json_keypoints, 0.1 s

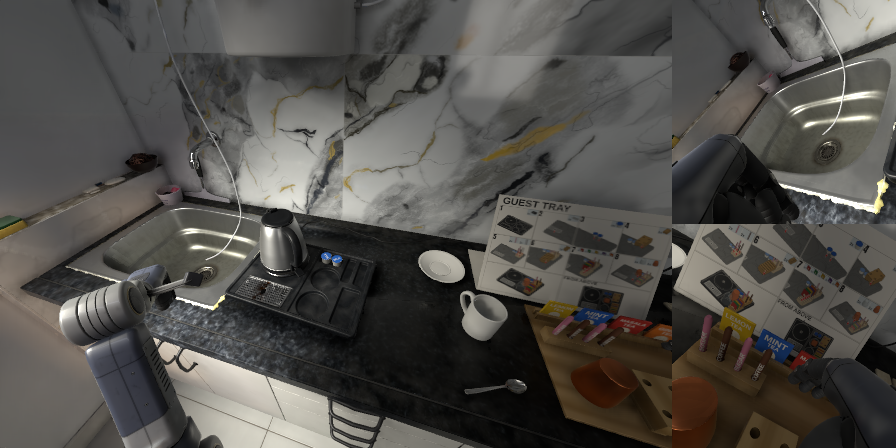R 307 -655 981, 6 19 -98, 97 -26 1, 96, tips 15 -19 119, 21 112 120, 4 113 121, -12 114 118, -29 111 98. L 442 394 1007, 21 13 -97, -83 -50 -25, 0, tips 21 -44 80, 17 -48 125, 6 -44 74, -10 -40 66, -22 -39 60. Base. Camera 118 1 1473, 80 2 -60, 3 -100 0
{"right": {"points": [300.0, -678.7, 1098.1, 250.8, -640.6, 980.3, 362.9, -670.2, 980.9], "thumb": [15.0, -19.2, 119.3], "index": [21.0, 112.4, 120.0], "middle": [3.8, 113.5, 121.4], "ring": [-12.2, 113.6, 117.6], "little": [-28.5, 110.7, 97.6]}, "left": {"points": [416.3, 378.2, 1123.2, 433.6, 388.5, 1004.5, 450.2, 398.6, 1009.5], "thumb": [20.6, -44.4, 80.0], "index": [17.2, -47.8, 124.5], "middle": [5.8, -43.6, 74.3], "ring": [-10.3, -40.5, 66.4], "little": [-22.2, -38.7, 59.7]}, "base": [0.0, 0.0, 0.000]}

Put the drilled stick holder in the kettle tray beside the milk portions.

{"right": {"points": [294.6, -688.6, 1057.0, 245.1, -650.9, 939.2, 357.2, -680.6, 939.6], "thumb": [15.0, -19.9, 119.0], "index": [21.0, 111.9, 120.0], "middle": [3.8, 113.8, 121.6], "ring": [-12.3, 113.5, 117.6]}, "left": {"points": [417.0, 378.7, 1122.9, 434.2, 388.8, 1004.2, 450.7, 398.9, 1009.1], "thumb": [21.1, -44.2, 80.3], "index": [17.5, -48.2, 124.6], "ring": [-10.3, -40.4, 66.7], "little": [-22.1, -38.6, 59.6]}, "base": [0.0, -0.1, 0.000]}
